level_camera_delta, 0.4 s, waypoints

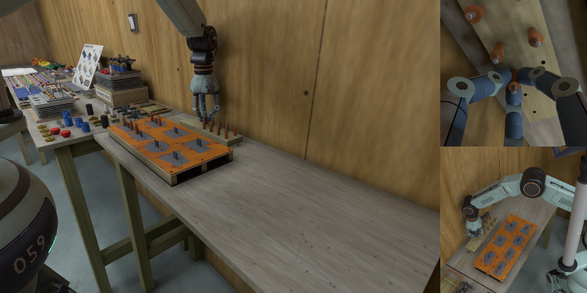R -54 278 844, 1 100 1, -97 1 24, 7, tips 0 -11 148, 10 6 148, -10 6 148. Base. Camera 289, -1 42 91, 100 2 0

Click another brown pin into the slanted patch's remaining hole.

R500492500500500500529t500531477i463478464m538478463
